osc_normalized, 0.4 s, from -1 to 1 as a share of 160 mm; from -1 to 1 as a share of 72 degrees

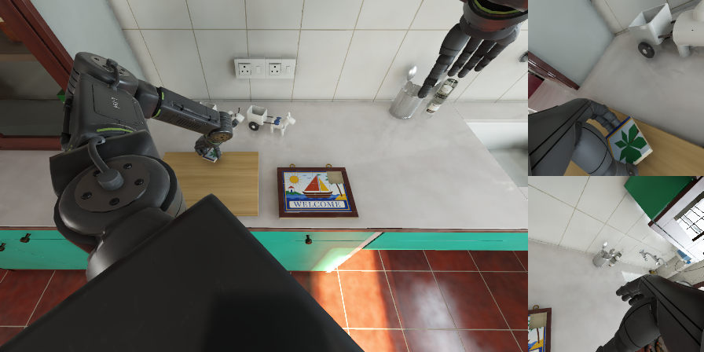R 530 93 467, 0 0 -100, 100 0 0, 81, tips 13 -10 103, 18 89 104, 3 90 105, -11 90 102, -24 88 86. L 326 574 45, 1 -6 -100, 33 -94 6, 52, tips 13 -7 104, 20 -72 105, 5 -72 106, -8 -35 51, -18 -34 46. Base. Head 46 55. Camera 104 55 658, 40 41 -82, 72 -70 0

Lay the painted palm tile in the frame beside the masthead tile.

[0.000, 0.000, 0.000, 0.000, 0.000, 0.000, -1.00, 0.000, 0.000, 0.000, 0.000, 0.000, 0.000, 0.000, 0.000, 0.000, 0.000, 0.000, 0.000, 0.000, 0.000, 0.000, 0.383, -0.318, 0.037, -0.064, 0.003, -0.512, 0.08, 0.000, 0.000, 0.000, 0.000, 0.000, 0.000, 0.000, 0.000, 0.000, 0.000, 0.000, 0.000, 0.000, 0.000, 0.000, 0.000, 0.000, 0.000, 0.000, 0.000]
